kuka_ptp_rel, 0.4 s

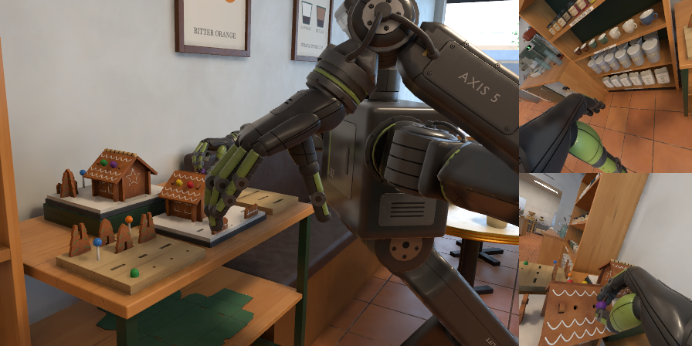R joints 126 118 -122 99 141 -52 -53, 368 -471 944, 40 51 -76, 80 20 56, 10, tips 15 33 124, 24 57 126, 7 59 125, -10 41 59, -22 40 54. L joints 99 101 -57 128 98 -92 28, 304 399 1086, 0 0 -100, -100 0 0, 96, tips 15 12 123, 21 -106 124, 4 -106 125, -13 -107 122, -28 -104 102. Torso joints 350. Base. Camera 382 860 1236, -14 -97 -22, -99 13 2

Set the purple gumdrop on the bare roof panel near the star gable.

R: PTP_REL {A1 0.06, A2 -0.04, A3 -0.30, A4 0.17, A5 -0.02, A6 0.32, A7 -0.05}
R: GRIP(0.0)
